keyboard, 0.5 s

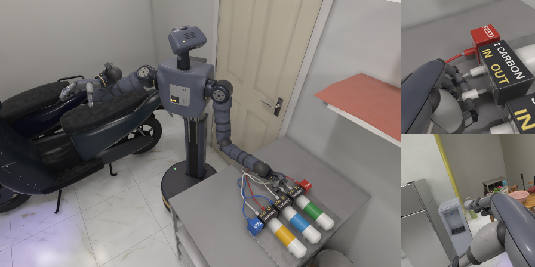R -538 560 822, -16 43 -89, -94 -35 -1, 96, tips 15 -12 123, 21 106 124, 4 106 125, -13 107 122, -28 104 102. L 444 1036 688, 26 91 -33, -78 0 -62, 3, tips 18 -34 106, 19 -59 108, 7 -45 63, -10 -43 57, -22 -42 52. Camera 1058, 1 67 74, 100 -1 0

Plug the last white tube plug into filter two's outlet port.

L> d7 s11 x3
